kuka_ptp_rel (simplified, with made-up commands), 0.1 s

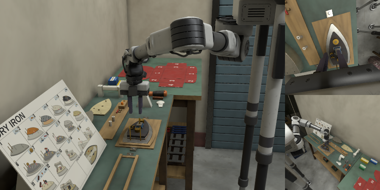R joints -69 107 104 129 86 70 34, 610 58 895, 0 4 -100, -100 1 0, 29. Torso joints 669. Base. Camera 361 1178 1399, 18 -92 -36, -98 -18 -3

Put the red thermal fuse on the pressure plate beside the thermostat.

PTP_REL {A1 4.71, A2 -0.46, A3 0.90, A4 -2.71, A5 0.30, A6 1.02, A7 -2.19}
GRIP(20.0)
